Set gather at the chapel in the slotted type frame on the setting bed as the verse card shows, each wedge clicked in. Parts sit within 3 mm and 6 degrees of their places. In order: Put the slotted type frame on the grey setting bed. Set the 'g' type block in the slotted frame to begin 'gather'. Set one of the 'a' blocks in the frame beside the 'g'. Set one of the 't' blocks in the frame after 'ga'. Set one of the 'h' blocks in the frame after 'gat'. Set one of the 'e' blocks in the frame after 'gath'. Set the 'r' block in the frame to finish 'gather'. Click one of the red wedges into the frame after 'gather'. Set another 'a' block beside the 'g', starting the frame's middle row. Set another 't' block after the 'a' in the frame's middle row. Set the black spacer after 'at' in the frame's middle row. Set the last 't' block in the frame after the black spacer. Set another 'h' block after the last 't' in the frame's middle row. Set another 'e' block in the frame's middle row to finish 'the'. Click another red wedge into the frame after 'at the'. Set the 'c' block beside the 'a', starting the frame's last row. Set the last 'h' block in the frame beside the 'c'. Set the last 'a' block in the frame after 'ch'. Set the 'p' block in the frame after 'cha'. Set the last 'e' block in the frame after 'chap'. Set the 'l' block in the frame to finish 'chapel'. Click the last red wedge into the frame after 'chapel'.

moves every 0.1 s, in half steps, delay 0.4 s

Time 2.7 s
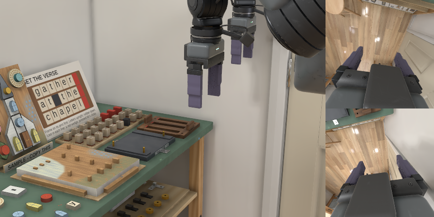C517 R560581634500600500546500589094e619473606 L523579523500600500547500589094e506458468

hold
B502500504
B507499513
B515497525
B522496537
B529496548
B534495557
B538495565
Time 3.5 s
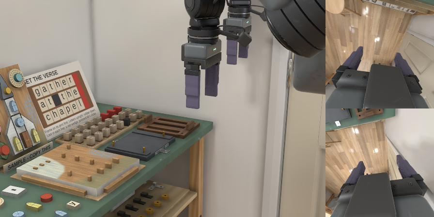C517 R554581635500600500544500590094e616473608 L521580522500600500544500590094e505458467

B541495570
B543495573
B544495575
B543495574
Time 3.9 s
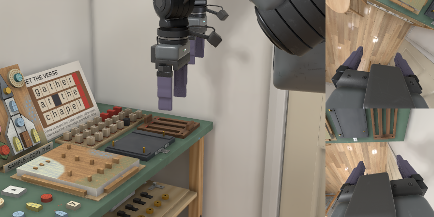C517 R518581635500600500529500596094e587473617 L503579519500600500529500596094e497458462

B541495570
B538495565
B533495557
B528496548
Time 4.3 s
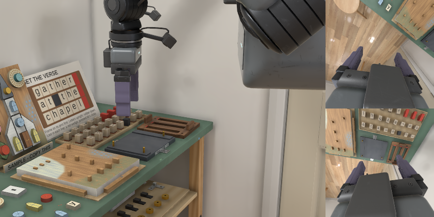C517 R467581625500600500507500600094e539473623 L479579508500600500507500600094e486458452

B522497538
B515498526
B508499514
hold
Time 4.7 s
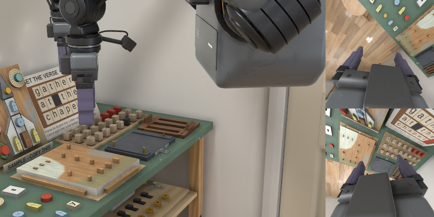C517 R427581608500600500488500599094e495473619 L461579496500600500488500599094e479458441

hold
hold
hold
hold
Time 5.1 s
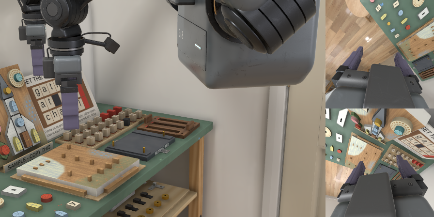C517 R413581600500600500481500598094e477473615 L455579490500600500481500598094e476458436

R513506507500490500481
R528514517500478500500
R552524532500460500500
R574536544500442500500
R587542552500430500500e554490516
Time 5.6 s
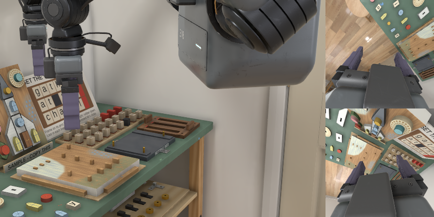C517 R414581600500600500481500598094e478473615 L455579490500600500481500598094e476458436

R595546557500424500500e551480506
R598546559500422500500e544478501
R598546559500422500500e536482498
R598546559500422500500e526484495
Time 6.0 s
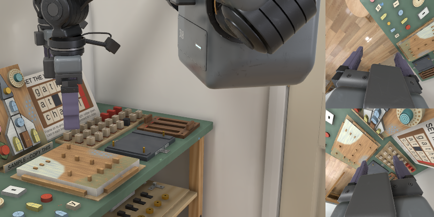C517 R425587607500600500453500588075e486474620 L455579490500600500481500598094e476458436

R600546559500420500500
R598546559502420500500
R598546559500422500500
R598546559500422500500
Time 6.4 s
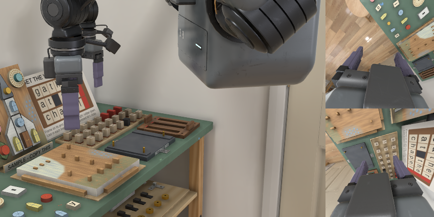C517 R446597620500600500411500546075e495469620 L455580490500600500481500598094e476458436

R598546559500422500500
R598548559500422500500
R598546559502422500500
R591548554502426500500
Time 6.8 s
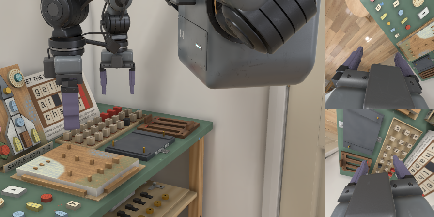C517 R468607633500600500401500487075e498469620 L455579490500600500481500598094e476458436

R580550549500434500500
R559546535500452500500
R537538520500472500500
R515528508500486500500
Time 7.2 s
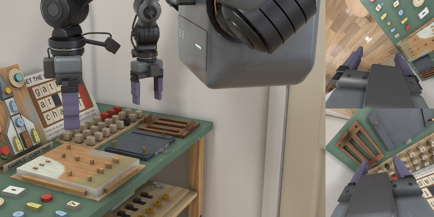C517 R490618646500600500426500433075e497475624 L455579490500600500481500598094e476458436

R502518504
R500510502
hold
hold
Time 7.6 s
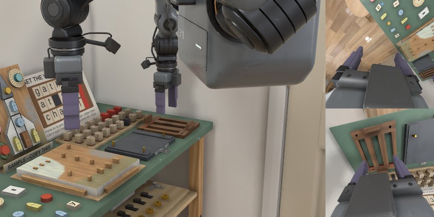C517 R503628654500600499455500410075e496486630 L455579490500600500481500598094e476458436

hold
hold
R500508498
R502518498502502502500
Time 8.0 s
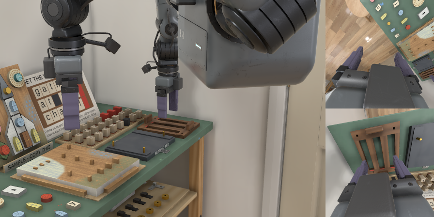C517 R504631654500600500457500410075e496489631 L455579490500600500481500598094e476458436

R504528498
R504532500
R500534500
R500530500
R500524500
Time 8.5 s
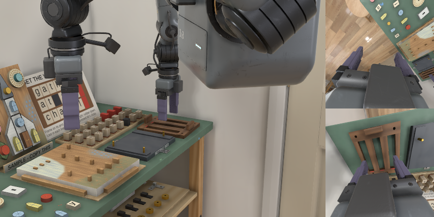C517 R504633654500600500457500410075e496491631 L455579490500600500481500598094e476458436

R500518500500500500460
R500510500500500500460
R500504500500500500460
hold
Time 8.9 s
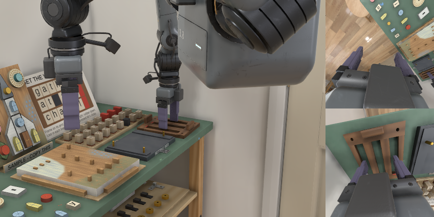C517 R505641654500600500456500410075e496497633 L455579490500600500481500598094e476458436

R500500500500500500490
R500500500500500500490
R500500500500500500490
hold
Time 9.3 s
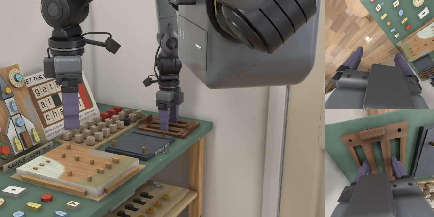C517 R504642654500600500457500410064e496500634 L455579490500600500481500598094e476458436

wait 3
R500488500
R500472500
R500456500
R500448500500502500500
R497454494500510500500
R492466485500522500500
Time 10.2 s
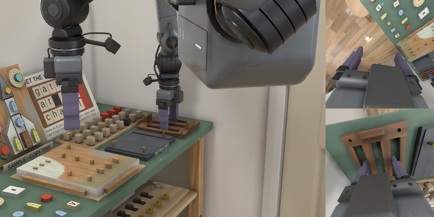C517 R504641654500600500456500410064e496499634 L455579490500600500481500598094e476458436

R483482472498540500500
R475494461498558500500
R472500451500570500500
R470500447500576500500
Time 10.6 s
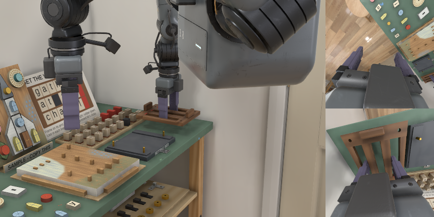C517 R504631653500600501451501413064e496489631 L455579490500600500481500598094e476458436

R470500447500578500500
R468500447500578500500
R469500445500578500500
R470500447500578500500
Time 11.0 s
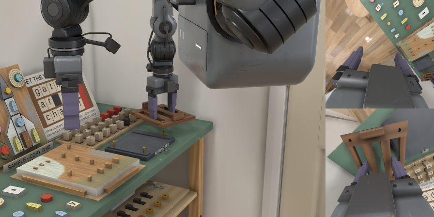C517 R499629643500600500417500444064e498485629 L455579490500600500481500598094e476458436

R470504451498574500500
R475508457498566500500
R482510468500548500500
R489510479500528500500
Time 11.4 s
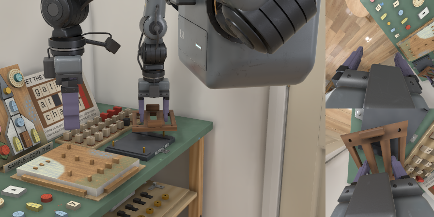C517 R492629631500600501400500502064e501484630 L455579490500600500481500598094e476458436

R495506491500512500500
R498502498500504500500
hold
hold
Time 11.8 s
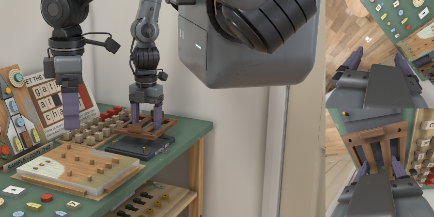C517 R487631623500600500410500544064e502487631 L455579490500600500481500598094e476458436

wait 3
R497500490
R494500481
R491502471
R488502467
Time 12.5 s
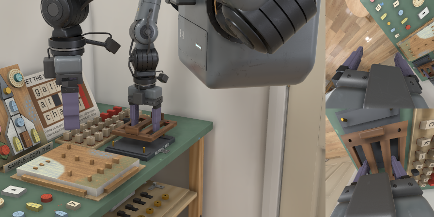C517 R486632622500600500412500547064e502488632 L455579490500600500481500598094e476458436

R489502471
R493502479
R494502487
R497502492
